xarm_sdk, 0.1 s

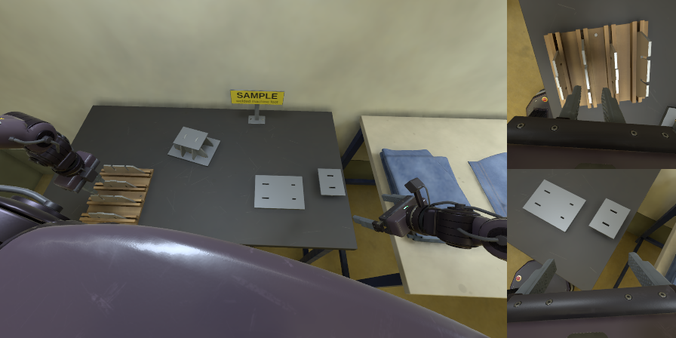R 431 -241 1017, 37 44 -82, 77 -64 0, 110. L 271 608 970, 0 8 -100, 100 5 1, 31. Base. Camera 118 21 1625, 48 15 -86, 29 -96 0
right.set_servo_cartesian([431.1, -241.4, 1016.7, 180.0, -35.1, 50.1])
right.set_gripper_position(850)
left.set_servo_cartesian([270.9, 607.6, 969.7, 179.7, -4.5, 92.7])
left.set_gripper_position(236)
base.move(0.0, 0.0, 0.0)

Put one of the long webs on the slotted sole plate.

right.set_servo_cartesian([431.1, -241.7, 1016.6, 180.0, -35.2, 50.1])
left.set_servo_cartesian([261.9, 611.2, 950.9, 180.1, -0.3, 103.7])
base.move(0.1, -0.1, 0.0)
